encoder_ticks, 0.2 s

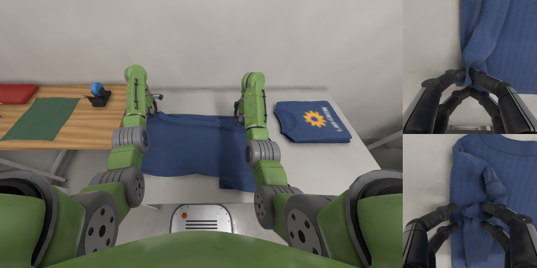R joints 2 18 44 46 127 139 -57, 601 -218 33, 0 0 -100, -100 -2 0, 39, tips 19 -28 147, 18 27 147, -18 28 147, -18 -28 146. L joints 9 34 31 39 47 -130 39, 643 285 37, 0 0 -100, -100 -2 0, 0, tips 19 3 147, 18 -10 147, -18 -3 147, -18 6 147. Torso joints 646. Base. Head 0 58. Camera 104 0 678, 53 0 -85, 0 -100 0
2073,2256,2547,2572,3490,3626,1404,39,19,-28,147,18,27,147,-18,28,147,-18,-28,146,2148,2432,2404,2488,2583,567,2497,0,19,3,147,18,-10,147,-18,-3,147,-18,6,147,646,0,0,2048,2048,2708

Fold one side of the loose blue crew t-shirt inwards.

2072,2253,2542,2577,3495,3619,1410,39,19,-27,146,18,27,147,-18,28,147,-18,-28,146,2148,2432,2404,2488,2583,567,2497,0,19,-30,124,18,34,115,-18,40,111,-18,-37,112,646,0,0,2048,2047,2708
